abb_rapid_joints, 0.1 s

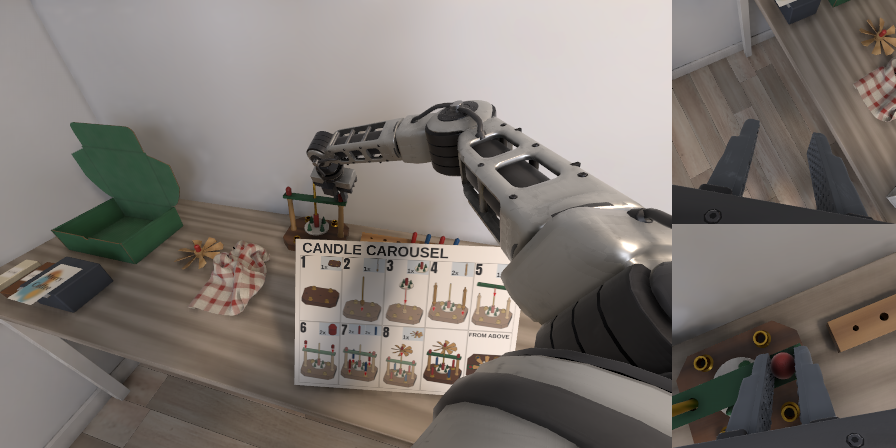R joints 97 40 -119 60 -105 68 88, 612 -431 188, 26 -44 -86, -87 -50 -1, 18. L joints 114 74 -73 130 93 -98 -124, 378 280 433, 56 0 -83, 0 -100 0, 40. Torso joints 474. Base. Head -36 37. Camera 108 -49 561, 65 -47 -60, -59 -81 0
T_ROB_R: MoveAbsJ [97.2,39.9,-118.7,60.4,-105.1,67.6,87.8], vmax, fine, tool0;
T_ROB_R: g_MoveTo 18.0;
T_ROB_L: MoveAbsJ [114.0,74.2,-72.5,130.2,92.8,-97.7,-124.2], vmax, fine, tool0;
T_ROB_L: g_MoveTo 39.7;
Set_torso [473.6];
Set_base [0.0,0.0,0.0];
Set_head [-35.9,37.3];

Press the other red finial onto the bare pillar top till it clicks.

T_ROB_R: MoveAbsJ [95.4,39.3,-118.6,58.6,-104.3,66.5,87.0], vmax, fine, tool0;
T_ROB_R: g_MoveTo 0.4;
T_ROB_L: MoveAbsJ [113.9,73.6,-72.6,129.8,92.7,-97.9,-124.1], vmax, fine, tool0;
Set_base [-0.2,-0.1,0.0];
Set_head [-35.8,37.3];
